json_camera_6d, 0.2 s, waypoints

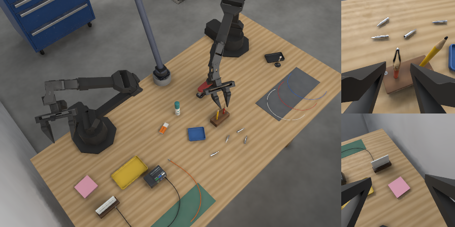R -413 94 1118, 20 97 15, -97 21 -11, 66. L 254 -37 1402, 27 93 24, -94 31 -13, 30. Camera 1265, -5 -53 -85
{"right": {"position": [-0.413, 0.094, 1.118], "rotation": [0.138, 0.125, -0.983, -0.971, 0.213, -0.109], "gripper": 0.066}, "left": {"position": [0.254, -0.037, 1.402], "rotation": [0.193, 0.193, -0.962, -0.944, 0.305, -0.128], "gripper": 0.030}}

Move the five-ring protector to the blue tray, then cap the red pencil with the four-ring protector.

{"right": {"position": [-0.413, 0.094, 1.118], "rotation": [0.136, 0.124, -0.983, -0.971, 0.212, -0.108], "gripper": 0.066}, "left": {"position": [0.254, -0.037, 1.402], "rotation": [0.194, 0.189, -0.962, -0.943, 0.306, -0.130], "gripper": 0.019}}
